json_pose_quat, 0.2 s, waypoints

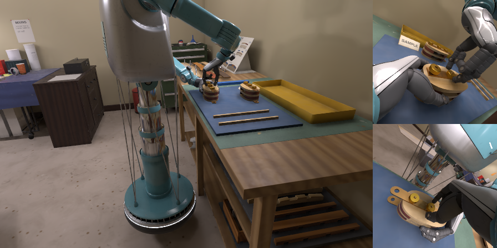R 336 -80 951, 0 1 -100, -90 44 0, 17, tips 15 24 124, 15 69 125, 6 43 74. L 340 -61 901, -25 -92 -31, -97 24 7, 71, tips 16 -3 124, 22 -90 125, 4 -88 125. Base. Camera -218 -1164 1266, 32 85 -41, 93 -37 -5
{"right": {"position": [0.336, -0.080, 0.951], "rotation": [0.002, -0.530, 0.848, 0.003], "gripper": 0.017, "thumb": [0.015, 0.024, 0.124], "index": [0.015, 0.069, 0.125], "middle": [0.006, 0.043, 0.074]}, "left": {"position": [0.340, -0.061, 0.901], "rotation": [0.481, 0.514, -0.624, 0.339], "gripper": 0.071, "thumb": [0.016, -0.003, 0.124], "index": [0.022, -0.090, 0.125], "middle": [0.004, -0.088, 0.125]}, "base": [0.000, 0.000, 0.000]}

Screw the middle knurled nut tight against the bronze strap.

{"right": {"position": [0.336, -0.080, 0.950], "rotation": [0.001, -0.704, 0.710, -0.001], "thumb": [0.014, 0.024, 0.124], "index": [0.016, 0.069, 0.125]}, "left": {"position": [0.340, -0.061, 0.900], "rotation": [0.481, 0.515, -0.624, 0.338], "gripper": 0.056, "thumb": [0.015, -0.013, 0.124], "index": [0.022, -0.082, 0.126], "middle": [0.003, -0.088, 0.125]}}
